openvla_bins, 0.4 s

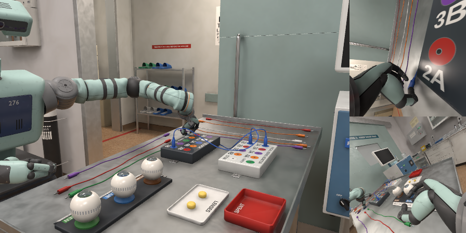R -278 102 592, 34 1 94, 93 12 -34, 10, tips 15 23 91, 15 55 91, 5 37 62. L 55 76 1178, -31 80 52, -73 15 -67, 11, tips 15 -23 90, 15 -56 92, 5 -37 63. Base. Camera 1194, 0 -98 -21

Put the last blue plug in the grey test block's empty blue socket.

128 128 128 128 128 128 34 128 128 128 128 128 128 128 128 128 127 135 130 128 128 129 32 128 128 128 128 128 128 128 128 128 128 128 128
